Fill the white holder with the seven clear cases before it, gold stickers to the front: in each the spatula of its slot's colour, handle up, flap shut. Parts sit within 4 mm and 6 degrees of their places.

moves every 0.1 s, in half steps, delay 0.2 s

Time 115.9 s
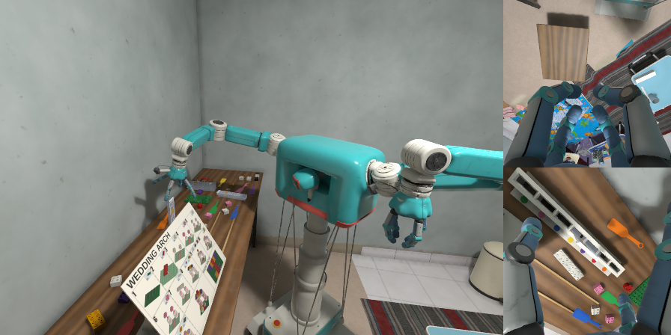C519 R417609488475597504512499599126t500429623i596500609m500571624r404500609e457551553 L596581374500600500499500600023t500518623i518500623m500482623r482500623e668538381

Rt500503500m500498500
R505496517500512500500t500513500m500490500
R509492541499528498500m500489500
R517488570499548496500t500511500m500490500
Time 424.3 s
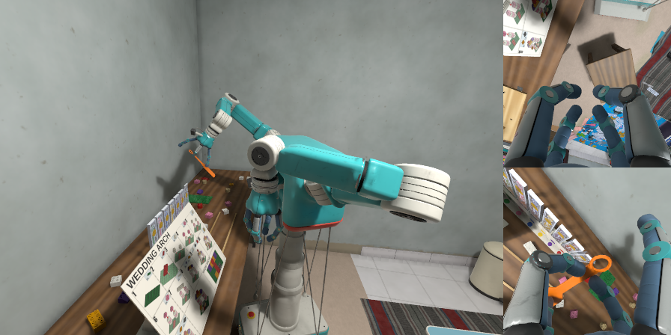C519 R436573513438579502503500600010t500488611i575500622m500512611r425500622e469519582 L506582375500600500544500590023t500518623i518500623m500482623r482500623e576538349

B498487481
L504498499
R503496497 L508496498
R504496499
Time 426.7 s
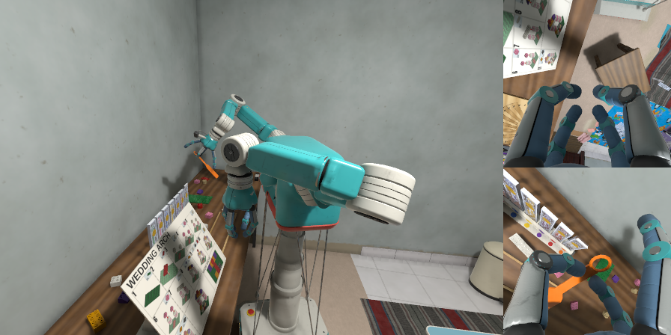C519 R438578522439579508512500599010t500488611i575500622m500512611r407500610e477521589 L495582379500600500553500585023t500518623i518500623m500482623r482500623e559538346

R464502514506500546500
R453502519508500558500
R448502521507502564500e474526482
R448502521507502564500e469532477
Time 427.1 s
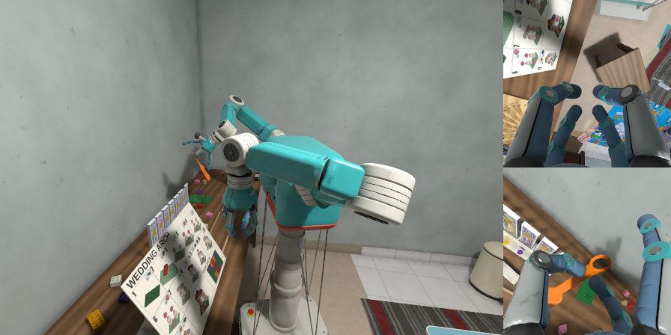C519 R431578525421560511513500599010t500488611i575500622m500512611r406500609e476522588 L495582379500600500553500585023t500518623i518500623m500482623r482500623e559538346

R455504516507500556500e469536477
R466510513504500546500e474528472
R483518507502500531500e480514466
R494522502502500514500e484510473
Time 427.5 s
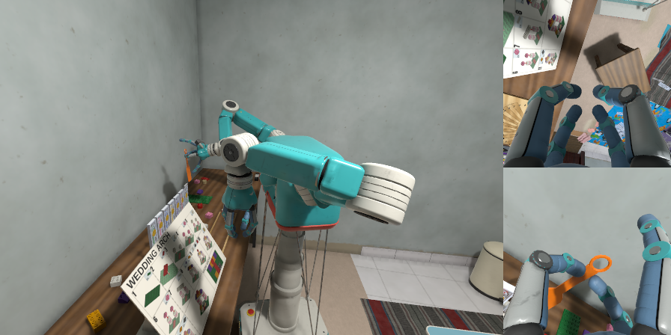C519 R420579529403521514514500599010t500488611i575500622m500512611r406500609e470529584 L495582379500600500553500585023t500518623i518500623m500482623r482500623e559538346

R500512500
hold
hold
R502498499
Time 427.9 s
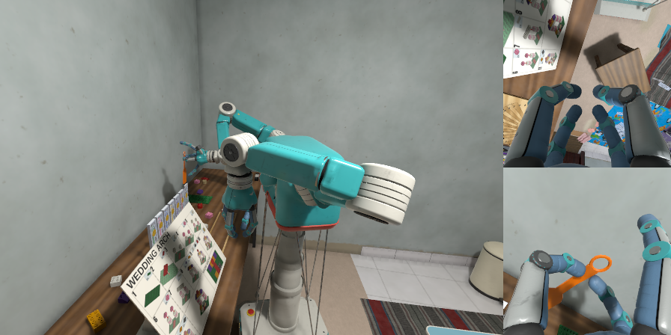C519 R419583530402511514514501599010t500488611i575500622m500512611r406500609e467531579 L495582379500600500553500585023t500518623i518500623m500482623r482500623e559538346

R502500499
R501506498
R500510494e495500481
R501510496e498492476
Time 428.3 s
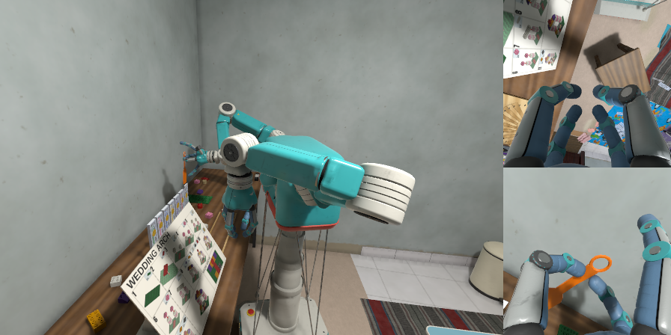C519 R419583530402511514514501599010t500488611i575500622m500512611r406500609e467532579 L495582379500600500553500585023t500518623i518500623m500482623r482500623e559538346

R501506498e499492482
R504504499
R504504501
R502508501
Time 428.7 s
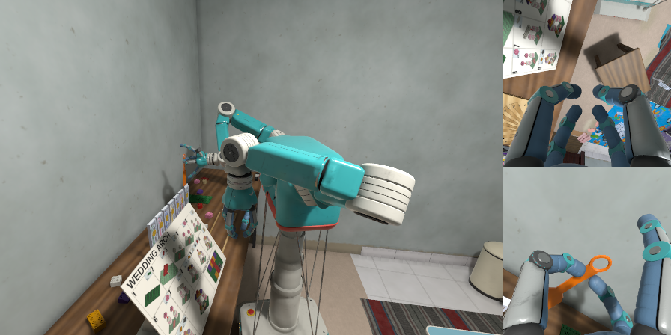C519 R419586529402511514514501599010t500488611i575500622m500512611r406500609e466531575 L495582379500600500553500585023t500518623i518500623m500482623r482500623e559538346

R502512501
R500518500
R498526501499500498500
R494538502499500496500
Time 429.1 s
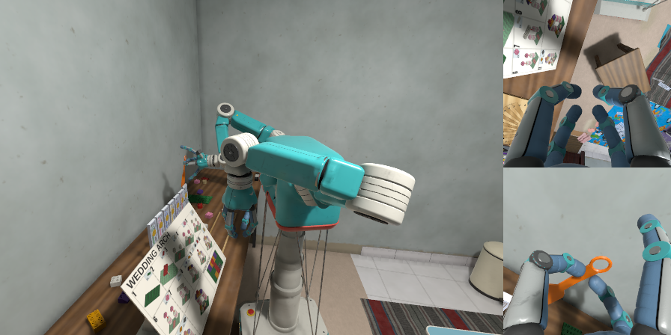C519 R419588529402511514514501599010t500488611i575500622m500512611r406500609e465532575 L495582379500600500553500585023t500518623i518500623m500482623r482500623e559538346

R494550502498500494500
R494566502e481532470
R496576499501500496500e482528449
R498572499e484530448
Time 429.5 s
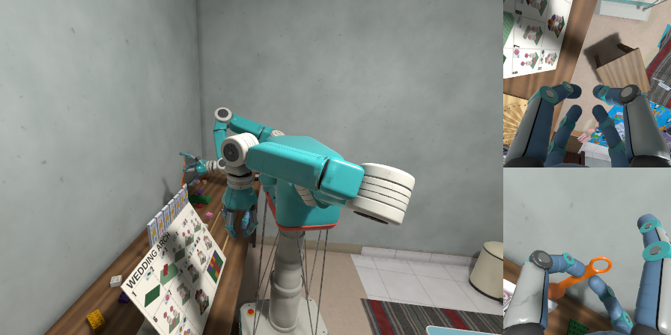C519 R418598529402514514514501599010t500488611i575500622m500512611r406500609e462538573 L495582379500600500553500585023t500518623i518500623m500482623r482500623e559538346

R498564501499500498500e486532458
R499548502499500498500e490526472
R500530500e494518479
R502514499
